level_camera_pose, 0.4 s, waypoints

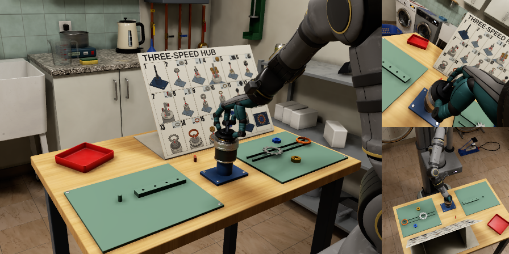R 93 318 790, -22 96 -19, -57 3 82, 32, tips 13 10 92, 13 70 92, 5 38 53. Base. Camera 422, 1 36 93, 100 -3 0
R523579447478596481443503582032t500500500i500500500m500500500 B500500500

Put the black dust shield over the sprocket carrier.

R524579448478596481443503582032t500499501i500501501
